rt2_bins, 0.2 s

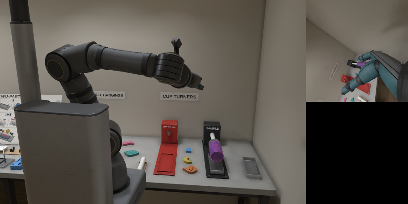R 154 -235 477, 89 45 -12, 36 -83 -42, 81, tips 13 -10 103, 18 89 104, 3 90 105. Base. Camera -661 -341 613, 94 24 -25, 24 -97 -1

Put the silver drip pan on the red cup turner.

0 128 128 128 128 128 128 0 128 128 128 128 128 128 128 128 128 131 111 145
